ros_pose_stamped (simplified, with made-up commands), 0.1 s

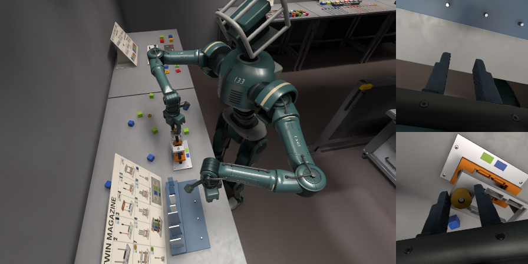R 375 -94 157, -1 0 -100, -34 94 0, 34. L 420 303 147, 0 0 -100, -34 -94 0, 32. Base. Camera 626 581 919, -34 -58 -74, -86 51 -1
right_pose: {position: {x: 0.3748, y: -0.0939, z: 0.1566}, orientation: {x: 0.175, y: -0.985, z: -0.001, w: 0.003}}
right_gripper: {position: 0.0343}
left_pose: {position: {x: 0.4204, y: 0.3028, z: 0.1472}, orientation: {x: 0.985, y: -0.173, z: 0.000, w: 0.001}}
left_gripper: {position: 0.0323}
base: {forward: 0.0000, left: 0.0000, turn_left: 0.000}

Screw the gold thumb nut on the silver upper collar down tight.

right_pose: {position: {x: 0.3751, y: -0.0948, z: 0.1566}, orientation: {x: 0.423, y: -0.906, z: 0.000, w: 0.003}}
left_pose: {position: {x: 0.4204, y: 0.3026, z: 0.1472}, orientation: {x: 0.985, y: -0.173, z: 0.000, w: 0.001}}
base: {forward: -0.0002, left: 0.0001, turn_left: 0.000}
